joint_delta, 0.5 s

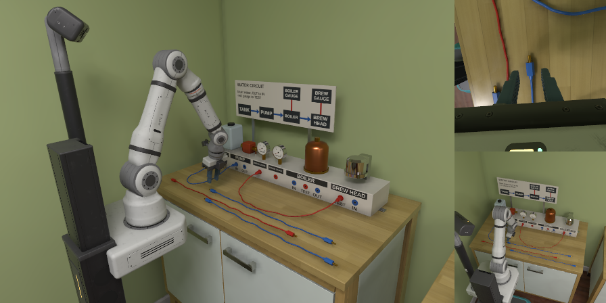R joints -4 20 131 30 31 -113, 444 84 69, 0 26 -97, 100 1 0, 32. Torso joints 565. Base. Camera -395 -968 652, 63 71 -32, 73 -68 -5

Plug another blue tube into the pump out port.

R500565506570444421500
